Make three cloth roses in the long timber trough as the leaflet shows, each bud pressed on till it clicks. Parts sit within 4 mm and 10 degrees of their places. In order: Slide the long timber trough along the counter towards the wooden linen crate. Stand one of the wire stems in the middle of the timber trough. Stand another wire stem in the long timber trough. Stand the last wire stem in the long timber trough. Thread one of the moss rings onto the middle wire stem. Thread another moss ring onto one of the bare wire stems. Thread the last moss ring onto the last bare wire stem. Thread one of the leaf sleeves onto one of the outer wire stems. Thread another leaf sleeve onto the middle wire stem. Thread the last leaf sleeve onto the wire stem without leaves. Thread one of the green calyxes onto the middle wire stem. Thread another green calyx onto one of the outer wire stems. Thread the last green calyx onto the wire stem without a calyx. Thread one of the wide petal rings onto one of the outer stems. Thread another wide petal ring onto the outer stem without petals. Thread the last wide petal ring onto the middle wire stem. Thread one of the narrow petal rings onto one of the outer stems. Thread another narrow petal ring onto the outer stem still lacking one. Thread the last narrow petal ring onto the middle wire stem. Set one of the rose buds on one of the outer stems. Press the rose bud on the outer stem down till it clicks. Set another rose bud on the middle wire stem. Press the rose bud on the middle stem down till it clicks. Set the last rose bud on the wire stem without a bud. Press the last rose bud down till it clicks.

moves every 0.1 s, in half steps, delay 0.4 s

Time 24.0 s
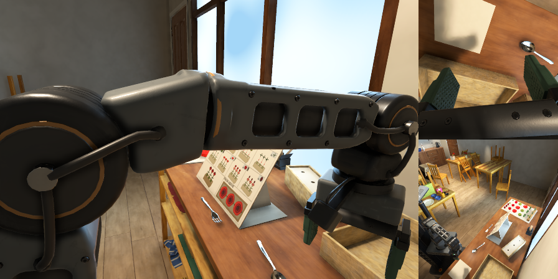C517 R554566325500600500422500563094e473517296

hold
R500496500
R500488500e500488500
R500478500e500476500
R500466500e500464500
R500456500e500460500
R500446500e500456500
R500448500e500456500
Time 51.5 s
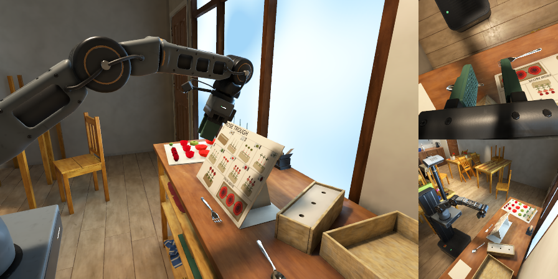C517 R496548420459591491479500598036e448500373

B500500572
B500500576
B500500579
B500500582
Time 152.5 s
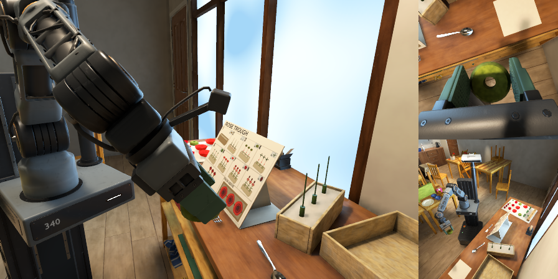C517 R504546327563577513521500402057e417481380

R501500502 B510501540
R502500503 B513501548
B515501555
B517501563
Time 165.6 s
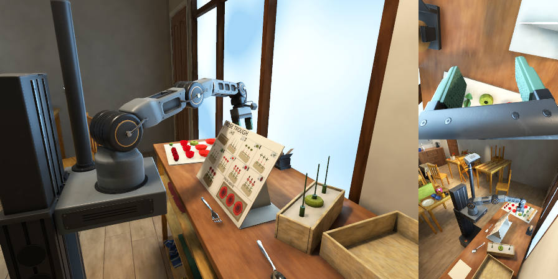C517 R543579542526594478437500423072e478526486

R458556591502418479500
R455558592504418479500
R454558589507422481500
R460556581510430485500
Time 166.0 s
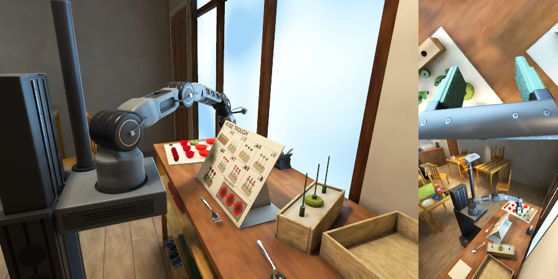C517 R534590561548588495491500400072e470527491

R470550559510448489500
R483540536508466493500
R494522517504484497500
hold
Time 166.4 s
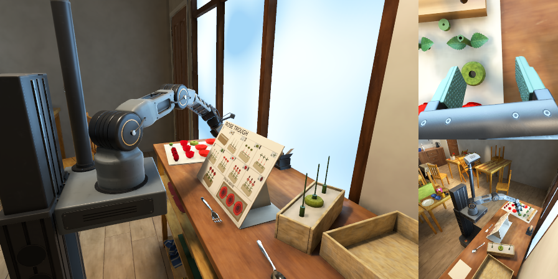C517 R524602580553580527547499412072e466532494

R502498501502500501500
R501500498
hold
R502502501
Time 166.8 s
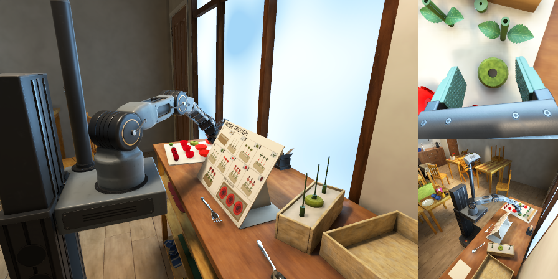C517 R521610587549577541565499424072e465536495

R508512502
R512528504
R512538504
R507538504
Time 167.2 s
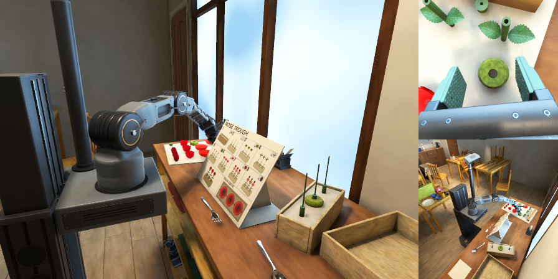C517 R521610587549577541565500424072e466536495

R504536502
R502532501
R500520500
R500506500
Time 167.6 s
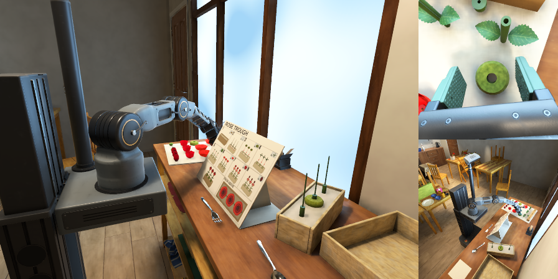C517 R523615587549577541564500424072e467545495

hold
R500498500500500500460
R500500500500500500460
R500500500500500500460
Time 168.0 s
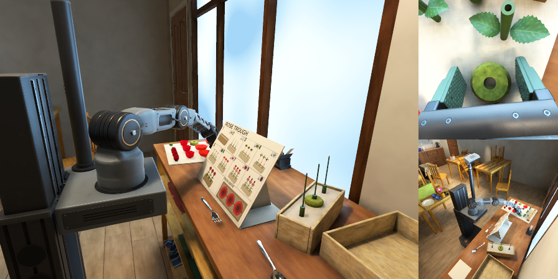C517 R523621587549577541564500424072e467550495

R500500500502500501460
R500498500502500501460
R500500500500500500490
R500500500498500499490
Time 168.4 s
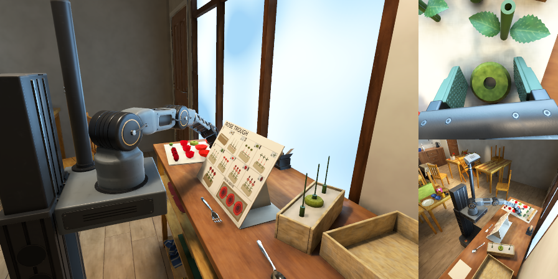C517 R523621587549577541564500424058e467550495

R500500500500500500490
hold
hold
hold
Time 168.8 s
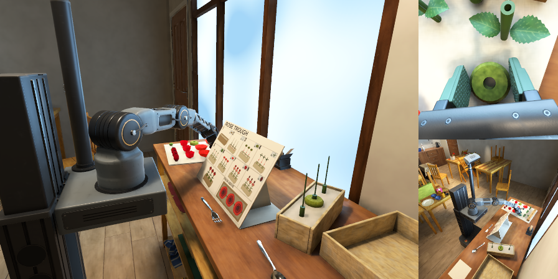C517 R523621587549577541564500424055e467550495

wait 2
R501478498
R500454496500502500500
R505434487500510500500
R508430471498520499500
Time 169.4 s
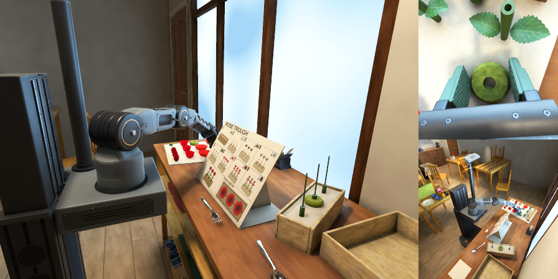C517 R523621588549577542564500424055e467550495

R519418449498538499500
R527410426499554502500
R533404411499566502500
R533404405498572499500
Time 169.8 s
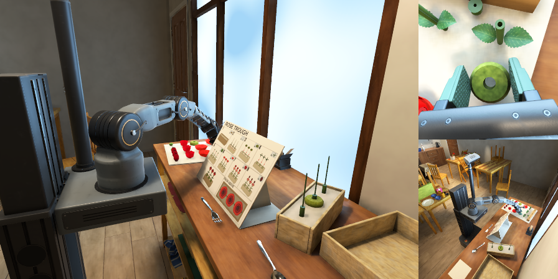C517 R524609585552576538559500419055e466536495

R533404405498572499500
R532404404498572499500
R533404402497574501500
R530404403497574501500
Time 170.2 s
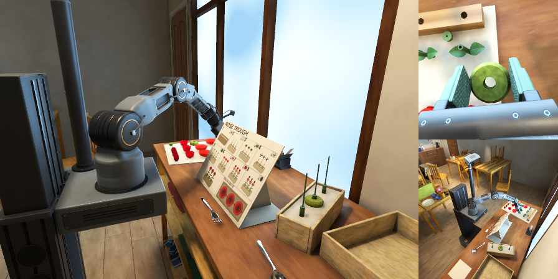C517 R530590568563577513520501402055e466519490

R527408399497574501500
R525412396500576500500
R520420387500578500500
R512432380497580501500
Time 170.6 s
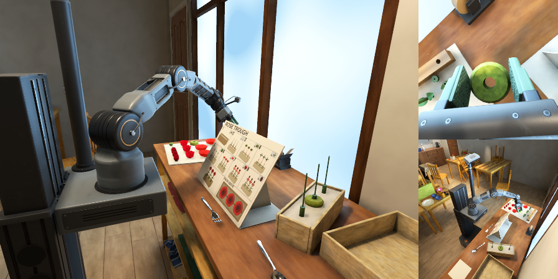C517 R537570548561577480469500405055e467510485

R504446374497580501500
R500458369499580502500
R493470366499578502500
R488482363499576502500
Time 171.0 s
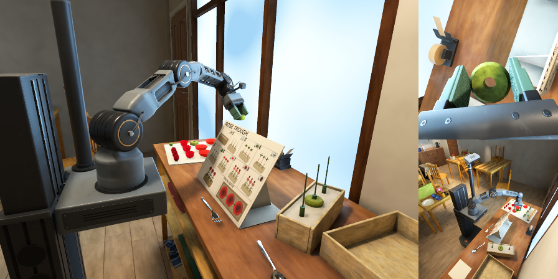C517 R541553526542577452424501435055e472506479

R484492366499574502500
R480496368499574502500
R481500375499570502500
R484500388499562502500
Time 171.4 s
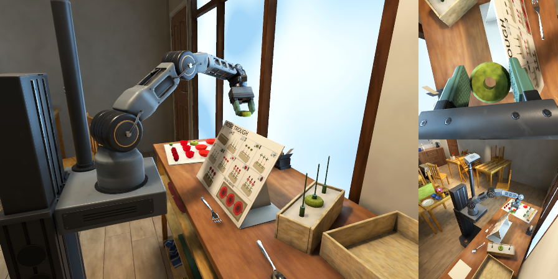C517 R540547498510577437401500484055e477497468

R488500415499548502500
R494500443500534500500
R497500471500518500500
R498500490
